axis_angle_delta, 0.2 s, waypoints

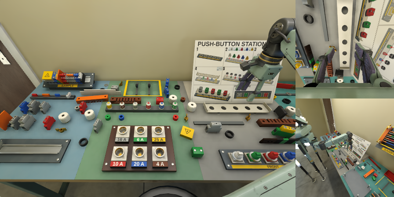R 792 -201 115, 0 0 -100, 93 37 0, 59. Base. Camera 232 31 484, 67 27 -69, 38 -93 0

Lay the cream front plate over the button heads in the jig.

position: -0.1 -0.1 -2.3
base: 0.0 0.0 0.0
